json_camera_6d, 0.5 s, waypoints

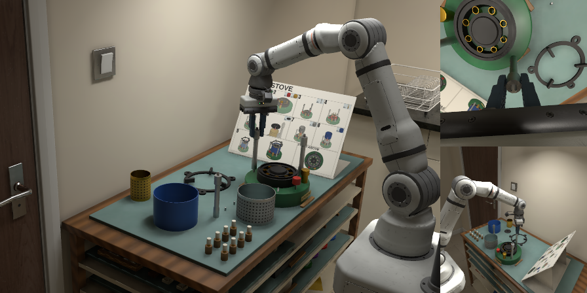R 117 -44 1813, -4 93 37, -95 7 -30, 21. Base. Camera 815, 5 -93 -36
{"arm": {"position": [0.117, -0.044, 1.813], "rotation": [0.302, 0.365, -0.881, -0.952, 0.074, -0.296], "gripper": 0.021}, "base": [0.000, 0.000, 0.000]}

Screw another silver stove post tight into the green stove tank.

{"arm": {"position": [0.116, -0.039, 1.813], "rotation": [0.302, 0.363, -0.881, -0.952, 0.075, -0.296], "gripper": 0.012}, "base": [0.000, 0.000, 0.000]}
